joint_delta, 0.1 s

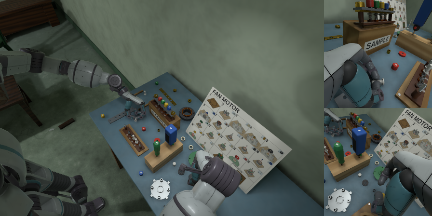R joints 22 43 0 109 69 -98 -12, 534 -359 200, -30 7 -95, 77 61 -20, 8, tips 24 38 133, 26 78 136, 9 54 92. L joints 36 51 -59 94 109 -36 -13, 528 125 1, -37 -61 -70, -85 52 0, 0, tips 24 -45 133, 27 -68 135, 8 -55 88. Torso joints 564. Base. Camera 286 -554 999, 32 53 -79, 84 -55 -2

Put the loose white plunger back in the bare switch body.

Rt500499500i500500500m500500499 L500500500500500500500501t500498500i500502499m500500499 B500500500
